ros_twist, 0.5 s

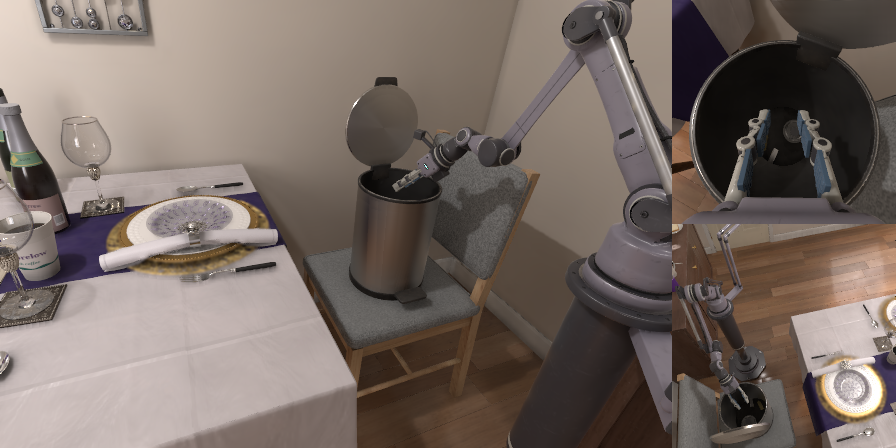R 456 -384 77, 64 -25 -73, -36 -93 0, 37. Camera 271 641 504, 31 -81 -49, -92 -38 6

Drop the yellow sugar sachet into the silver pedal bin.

twist: {linear: {x: -0.047, y: 0.018, z: 0.128}, angular: {x: 0.00, y: 0.00, z: 0.00}}
gripper: {position: 0.099}
